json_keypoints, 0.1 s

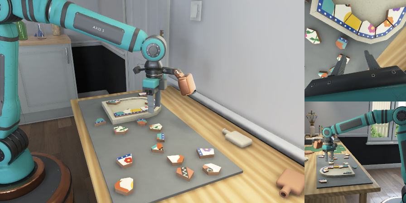R 456 -537 852, 1 0 -100, 95 30 1, 55. Camera -158 -1074 1204, 69 62 -38, 67 -75 0
{"arm": {"points": [454.8, -537.4, 972.5, 419.9, -548.5, 852.2, 491.2, -525.7, 852.8]}}

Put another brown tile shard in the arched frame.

{"arm": {"points": [422.6, -575.6, 960.9, 389.1, -592.6, 840.9, 455.9, -558.9, 840.8]}}
